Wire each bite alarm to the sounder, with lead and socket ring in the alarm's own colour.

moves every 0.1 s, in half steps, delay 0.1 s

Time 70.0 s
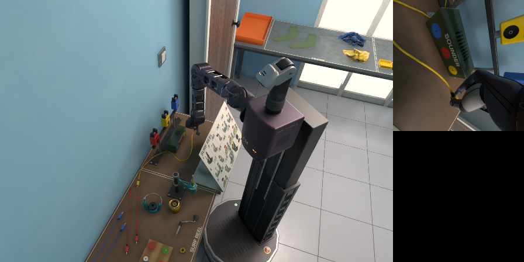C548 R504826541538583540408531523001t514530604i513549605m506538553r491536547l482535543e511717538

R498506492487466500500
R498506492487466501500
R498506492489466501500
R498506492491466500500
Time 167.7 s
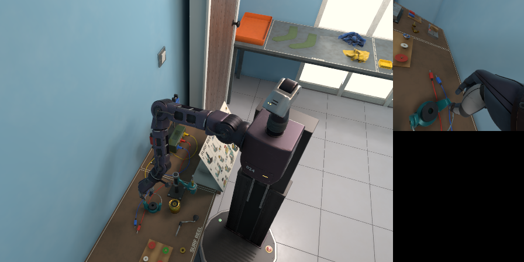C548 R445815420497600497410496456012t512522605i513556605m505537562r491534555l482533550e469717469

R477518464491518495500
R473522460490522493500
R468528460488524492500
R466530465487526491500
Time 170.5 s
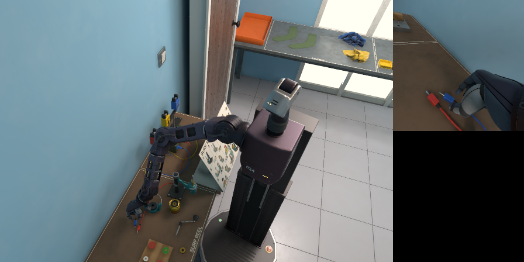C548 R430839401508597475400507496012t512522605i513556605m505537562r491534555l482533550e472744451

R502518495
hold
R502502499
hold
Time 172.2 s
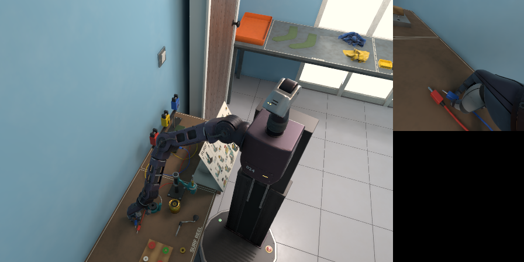C548 R430842401508597476400507496001t512529604i513549605m505537558r492534553l483533548e473747449

Rm500500497r500500498l500500498
R500496500r500500498
R494486505502498504500
R487474510505496506500m500500498r500500498l500501498
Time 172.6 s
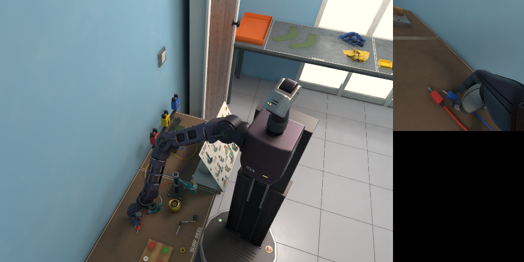C548 R430841401507597476400506496002t512529604i513549605m506537556r492534550l482533546e473746450

R483460516509494509500e482464515
R481446522509494511500
R487430526509496511500m500501498r500501499l500501499
R499418527509498511500
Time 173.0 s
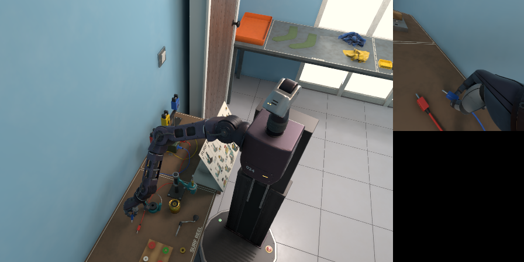C548 R426830406501598482400500492002t512529604i513549605m506537554r492534549l482534544e470737455

R510410522508500514500t501510497r500501499l500501499
R518408516508502512500t502512496i502489496r500501499
R521416508507504510500t502513495i502487495
R518422501507506510500t502515495i503485495r500501499
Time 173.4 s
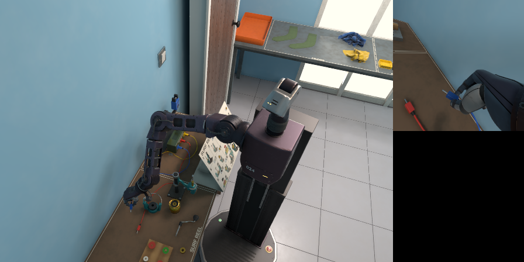C548 R429810410491599489401490494002t513530604i513549605m506538553r492535548l482535543e468723463

R514432496507508510500t502517494i503484494
R509440496508508507500t502518493i503482492
R505448496507506506500
R502458495505506506500t502515494i501484493
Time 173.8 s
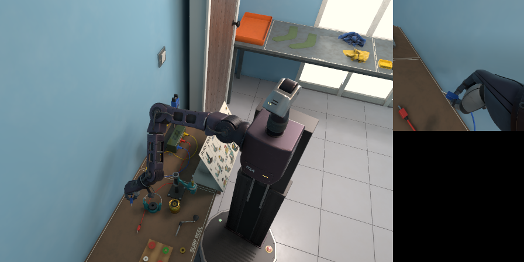C548 R430799409486599494401485498000t512531604i515549605m506538553r492536547l482535543e468717465

R501476497t503509497i500490496
Rt504507498i500492497
Rt503508498
hold
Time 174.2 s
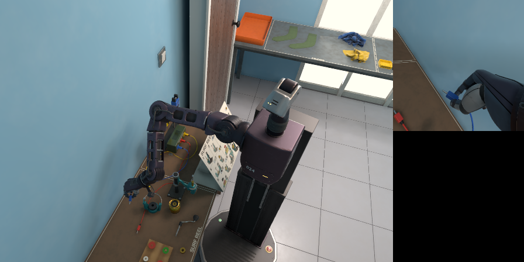C548 R430796409484599495401484499002t514529604i513549605m506538553r492536547l482535543e467716466

hold
hold
hold
B499500498
B498502490
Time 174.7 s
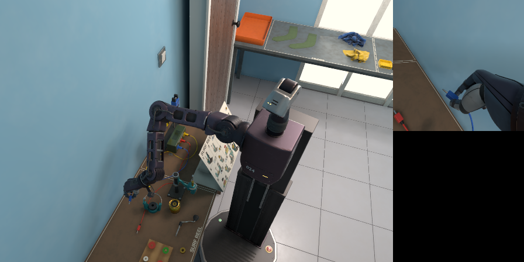C548 R430796409484599495401484499002t514529604i513549605m506538553r492536547l482535543e468716466

B497504479
B495506467
B493507457
B492509447
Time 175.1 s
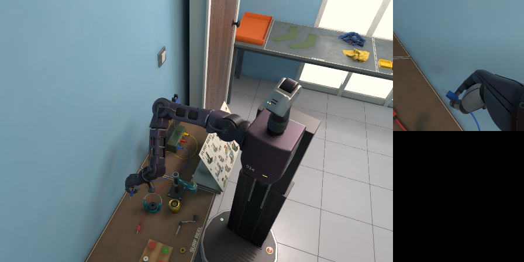C548 R431796420483599496402484506002t514529604i513549605m506538553r492536547l482535543e475716476

B491511439
B490513433
B489514427
B489514423
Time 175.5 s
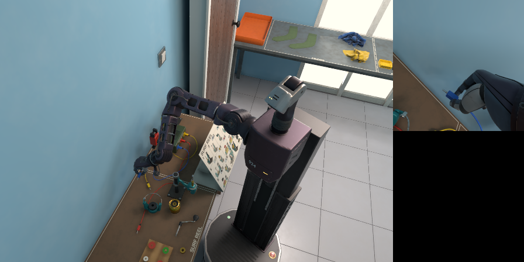C548 R439796449483599499404484524002t514529604i513549605m506538553r492536547l482535543e494716496

Rt500509497 B489514421
B489514420
B488514420
B488514423
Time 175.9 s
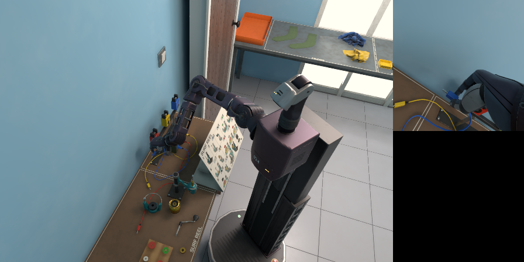C548 R457796481483599503413484546002t513530604i513550605m506538553r492536547l482535543e521716515

B489514427
B490512433
B492510441
B493509448
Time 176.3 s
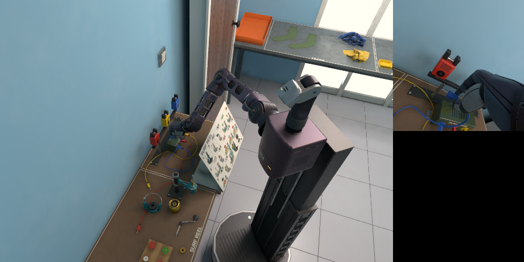C548 R479796506484599507425483563002t513530604i513550605m506538553r492536547l482535543e547716525

B494508459
B495506470
B497503481
B499501491
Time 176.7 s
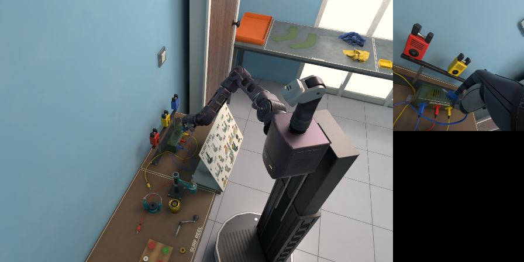C548 R493796517485599509432484572002t513530604i513550605m506538553r492536547l482535543e560716528

hold
hold
hold
hold
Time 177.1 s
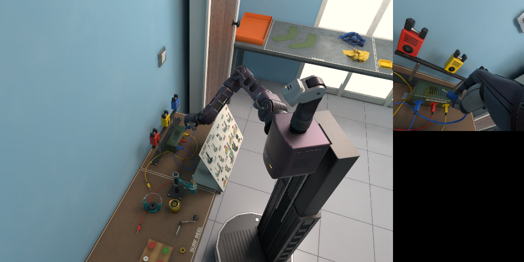C548 R494796518485599509433484572002t513530604i513550605m506538553r492536547l482535543e561716528

hold
hold
hold
R495504504500506500500
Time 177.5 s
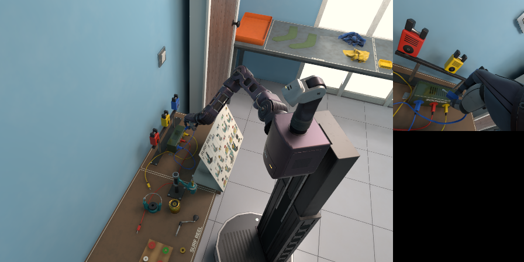C548 R494796518485599509433484572002t513530604i513550605m506538553r492536547l482535543e561716528

R490508511497512499500
R484512518497518499500
R482516524496522500500
R482520532496526500500
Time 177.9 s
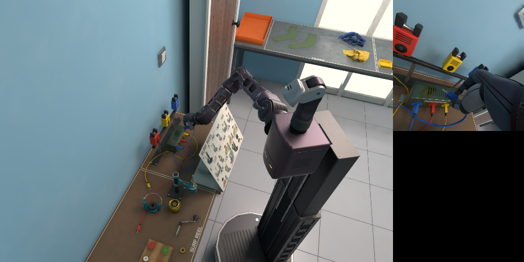C548 R491799522487599508442486580002t513530604i513550605m506538553r492536547l482535543e559720527

R483520541495530502500
R486518546493532503500
R489516549493534503500
R496512553493534503500i501491497
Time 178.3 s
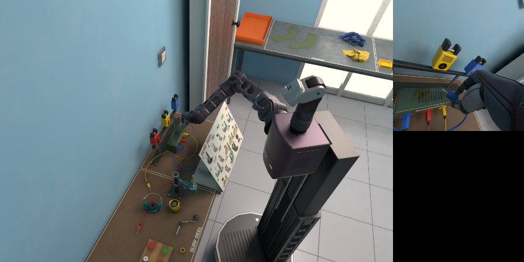C548 R488803530487599506459489590002t513530604i513550605m506538553r492536547l482535543e556724525

R500508553494534505500
R505504555493534508500
R510504555493534508500
R513500553494534507500
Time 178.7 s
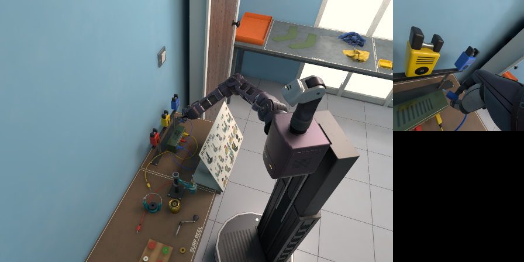C548 R488805542484599504483493598002t513530604i513550605m506538553r492536547l482535543e555725525

R515498552494534507500
R516494550497534508500
R516492545497532508500
R516492541496528506500
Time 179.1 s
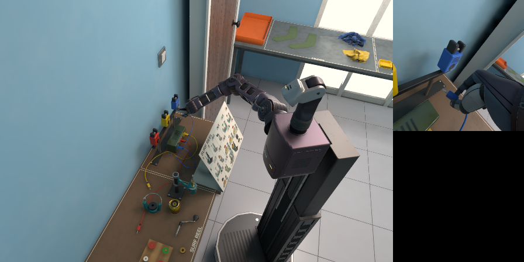C548 R491804553480598504507497600002t513530604i513550605m506538553r492536547l482535543e555725525

R517492536498526505500
R515492528500522504500
R512492521499520503500
R510492517501516502500
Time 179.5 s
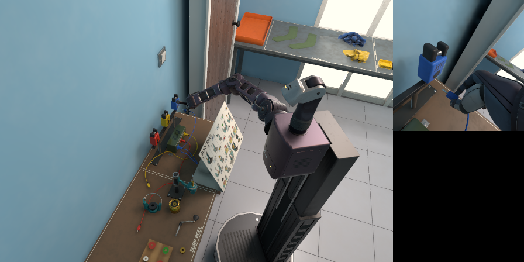C548 R494803561477597506525500597002t513530604i513550605m506538553r492536547l482535543e555725525

R507494510501512502500
R505496506
R503498501500502500500
R502498499500502500500
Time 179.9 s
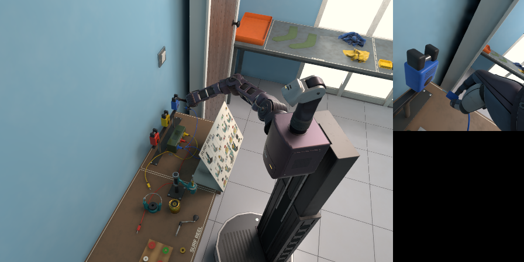C548 R495802563477597508532500595002t513530604i513550605m506538553r492536547l482535543e555725524

hold
hold
hold
hold
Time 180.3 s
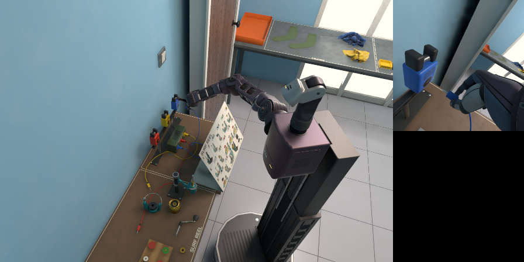C548 R495802563477597508533500594002t513530604i513550605m506538553r492536547l482535543e555725524

hold
hold
hold
hold
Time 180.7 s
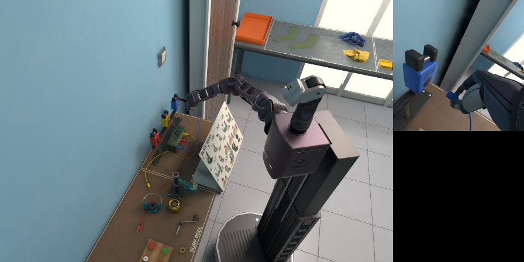C548 R495802563477597508533500594002t513530604i513550605m506538553r492536547l482535543e555725524

hold
hold
hold
hold
hold
